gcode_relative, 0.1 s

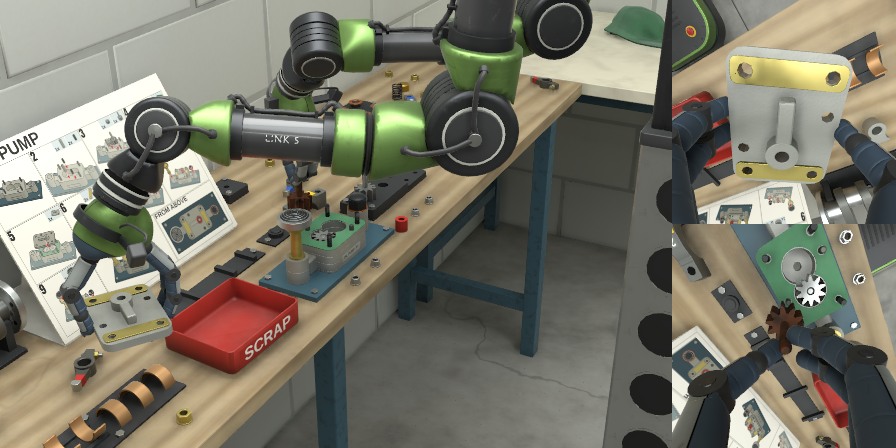R 487 31 960, 2 1 -100, -91 41 -1, 5, tips 0 -9 146, 12 11 146, -12 17 146. L 437 478 967, 0 1 -100, 54 84 0, 79, tips 0 48 145, 12 -48 147, -12 -47 147. Base. Camera -284 1150 1578, 47 -75 -47, -86 -51 -3

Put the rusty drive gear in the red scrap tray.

T1 G91 G1 X10.3 Y20.3 Z-0.6 A0.1 B-0.3 C3.3 S0.0
T2 G91 G1 X0.0 Y0.0 Z0.0 A0.0 B0.0 C0.0 S63.1
